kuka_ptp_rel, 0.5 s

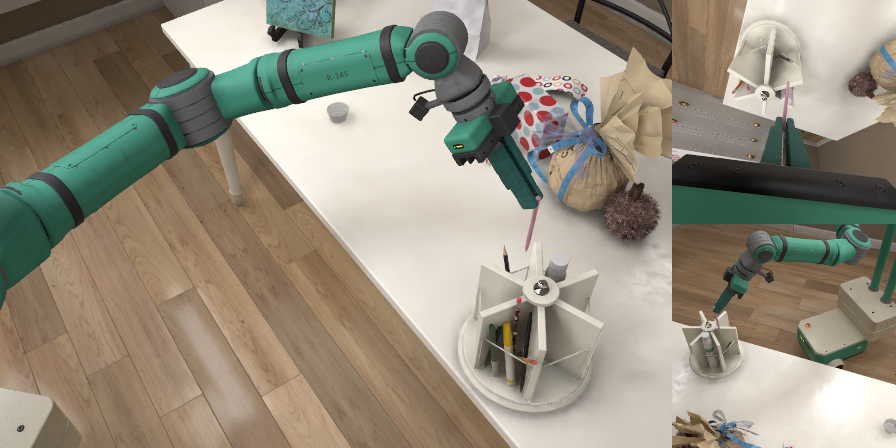R joints -74 82 68 77 -87 -75 23, 738 399 334, 57 -17 -81, 37 92 7, 7. Camera 664 -338 1099, -20 63 -75, 97 23 -7

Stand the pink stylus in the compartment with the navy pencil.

PTP_REL {A1 -1.47, A2 -5.11, A3 3.93, A4 2.83, A5 4.58, A6 5.31, A7 -1.73}
GRIP(0.0)
